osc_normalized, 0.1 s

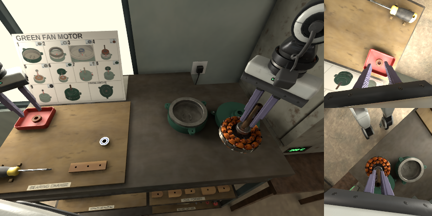R 454 -171 186, 0 0 -100, 56 83 0, 17. L 419 603 76, 0 1 -100, -73 69 0, 48. Base. Head 12 49. Camera 148 16 533, 64 14 -75, 21 -98 0

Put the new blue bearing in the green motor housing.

[0.000, 0.000, 0.000, 0.000, 0.000, 0.000, 1.00, -0.017, -0.130, 0.036, 0.003, 0.000, -0.067, 0.25, 0.000, 0.000, 0.000, 0.000, 0.000]
